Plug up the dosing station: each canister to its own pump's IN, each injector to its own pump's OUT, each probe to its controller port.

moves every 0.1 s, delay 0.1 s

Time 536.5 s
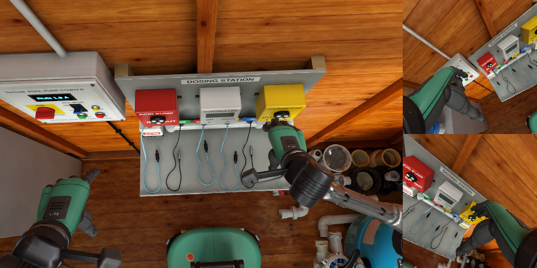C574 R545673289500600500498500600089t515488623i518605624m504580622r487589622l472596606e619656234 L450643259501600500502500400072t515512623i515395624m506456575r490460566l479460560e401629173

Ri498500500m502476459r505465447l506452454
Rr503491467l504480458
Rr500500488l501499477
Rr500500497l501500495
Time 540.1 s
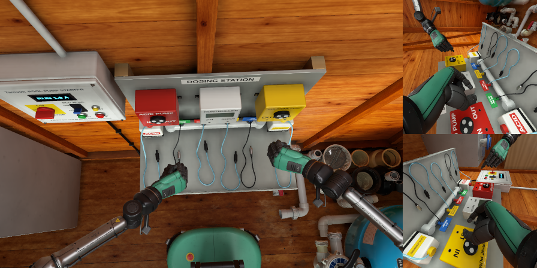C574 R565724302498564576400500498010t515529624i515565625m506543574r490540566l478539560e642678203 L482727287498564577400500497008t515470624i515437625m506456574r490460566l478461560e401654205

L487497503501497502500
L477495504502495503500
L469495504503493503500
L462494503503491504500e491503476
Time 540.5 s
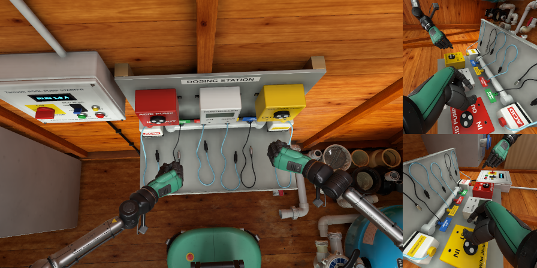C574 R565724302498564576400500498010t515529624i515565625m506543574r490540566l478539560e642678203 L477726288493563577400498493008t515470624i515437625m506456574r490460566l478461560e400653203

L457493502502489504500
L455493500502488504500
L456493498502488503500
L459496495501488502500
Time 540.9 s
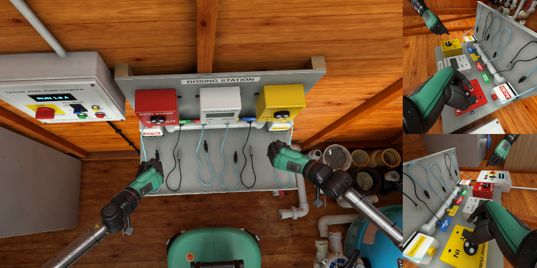C574 R565724302498564576400500498010t515529624i515565625m506543574r490540566l478539560e642679203 L460723290479559578402494479008t515470624i515437625m506456574r490460566l478461560e396654192

L466499493501489500500
L475502492500490498500
L485504492499492496500
L494507494498495497500e502537481
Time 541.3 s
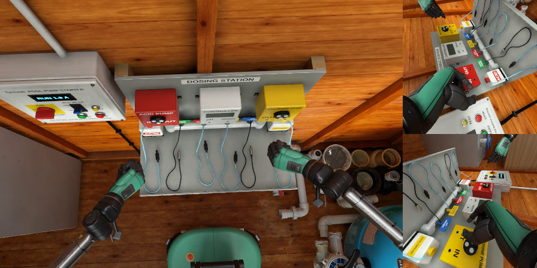C574 R565724302498564576400500498010t515529624i515565625m506543574r490540566l478539560e642678203 L445723288468559574407495464008t515470624i515437625m506456574r490460566l478461560e393663180

L502510496498498498500e505539489
L512510500498502498500e506538495
L520511501497505498500e508536502
L530509503497508498500e509534508
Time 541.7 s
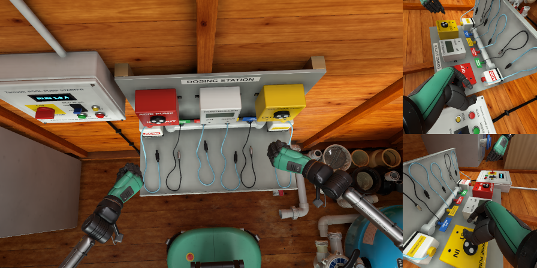C574 R565724302498564576400500498010t515529624i515565625m506543574r490540566l478539560e642678203 L447727286469562572408498462008t515470624i515437625m506456574r490460566l478461560e395678174

L537505504498510498500e510530513
L541502504499511498500e511526516
L542500503499512499500e511524517
L540498502500513499500
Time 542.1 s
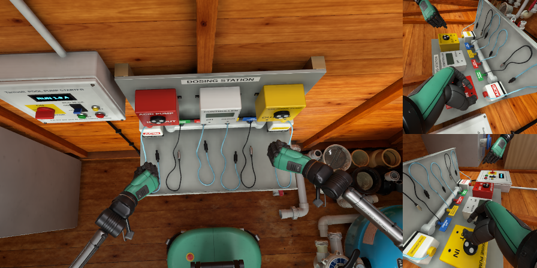C574 R565724302498564576400500498010t515529624i515565625m506543574r490540566l478539560e642678203 L462729287480565573403499475008t515470624i515437625m506456574r490460566l478461560e399691179

L536497501500512499500
L530496501501510499500
L523496500501508499500
L515497500500505500500
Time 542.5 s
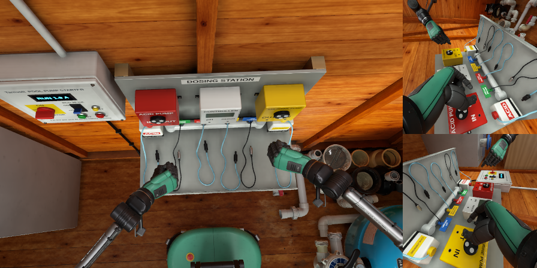C574 R565724302498564576400500498010t515529624i515565625m506543574r490540566l478539560e642678203 L479728287494564576400500493008t515470624i515437625m506456574r490460566l478461560e404698186

L507498499500503500500
hold
hold
hold
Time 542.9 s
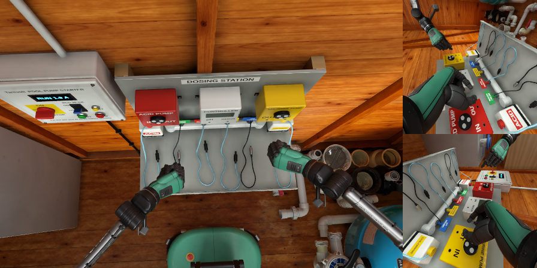C574 R565724302498564576400500498010t515529624i515565625m506543574r490540566l478539560e642678203 L482727287497564577400499497008t515470624i515437625m506456574r490460566l478461560e404699187

L500507502t500501500i500499500
L500517505
L499531508
L498541510
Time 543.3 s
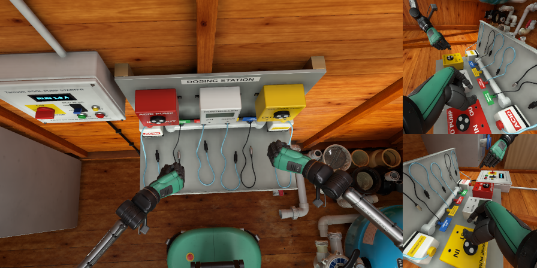C574 R565724302498564576400500498010t515529624i515565625m506543574r490540566l478539560e642678203 L482732288497564577400500497009t515470624i515437625m506456574r490460566l478461560e406701188

L497548512
L498550513
L498550513
L498549512500499500500
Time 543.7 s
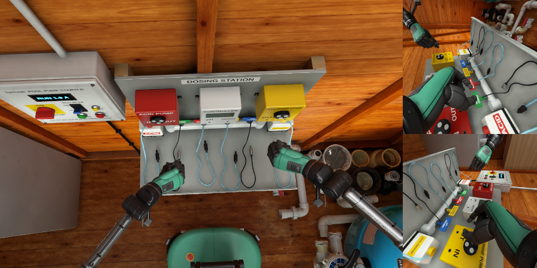C574 R565724302498564576400500498010t515529624i515565625m506543574r490540566l478539560e642678203 L482749293498564577400500497009t515470624i515437625m506456574r490460566l478461560e410707189

L498545511
L499539509
L499528507
L499517504
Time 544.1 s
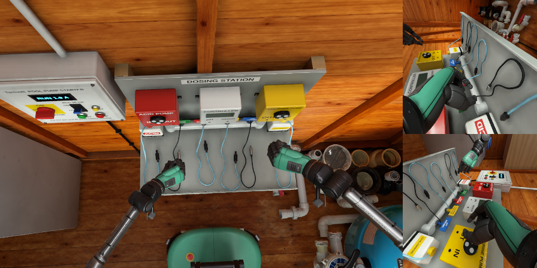C574 R565724302498564576400500498010t515529624i515565625m506543574r490540566l478539560e642678203 L482769298497564577400500496009t515470624i515437625m506456574r490460566l478461560e417712194

L499508502
hold
hold
hold
